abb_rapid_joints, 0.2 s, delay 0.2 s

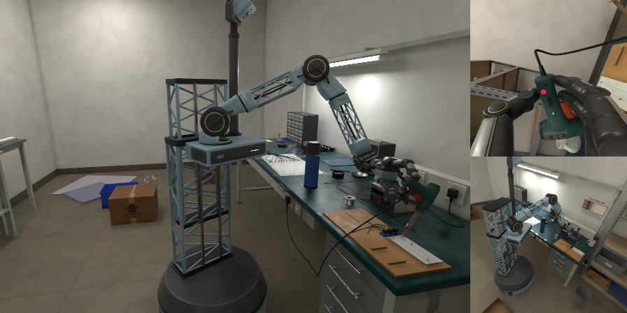R joints -51 59 -12 96 -96 73 -36, 804 314 225, 84 -53 -4, -14 -15 -98, 32, tips 0 -27 175, 30 19 177, 0 28 177, -30 62 178. Torso joints 512. Base. Camera 1114 -715 548, -76 60 -25, 62 78 0
MoveAbsJ [-51.2,58.6,-12.3,96.0,-96.4,72.9,-35.6], vmax, fine, tool0;
g_MoveTo 32.4;
Set_thumb [0.0,-27.4,175.5];
Set_index [30.3,18.8,177.5];
Set_middle [0.0,28.4,177.3];
Set_ring [-30.3,62.4,178.2];
Set_torso [511.7];
Set_base [0.0,0.0,0.0];

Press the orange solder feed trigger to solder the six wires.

MoveAbsJ [-51.2,58.9,-12.4,95.9,-96.5,72.9,-35.4], vmax, fine, tool0;
g_MoveTo 17.9;
Set_thumb [0.0,-2.7,166.1];
Set_index [30.3,-0.5,169.5];
Set_middle [0.0,7.7,170.4];
Set_ring [-30.3,62.0,178.2];
